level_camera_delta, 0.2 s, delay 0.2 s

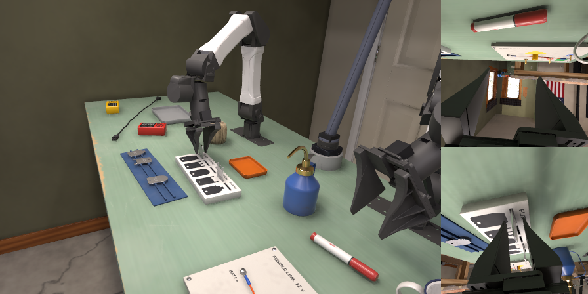R -49 382 841, 16 93 -34, 91 0 41, 26. L 271 319 426, -78 59 -20, 18 -10 -98, 75. Camera 423, 1 40 92, 100 -3 0

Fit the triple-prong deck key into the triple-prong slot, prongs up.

R503476490499499500499 L500500500
